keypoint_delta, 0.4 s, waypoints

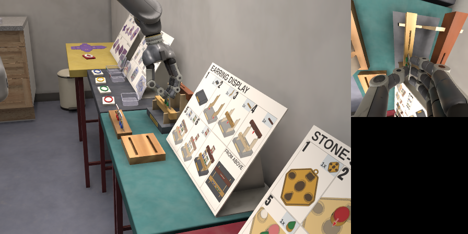R -16 407 1206, 26 96 -10, 91 -21 37, 0, tips 0 -12 176, 30 10 178, 0 10 178, -30 8 178. Base. Camera 1338, 1 38 92, 100 -4 0

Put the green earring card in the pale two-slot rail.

R500500500492502497508498503t500494500i500507500m500507500r500507500 B500500500
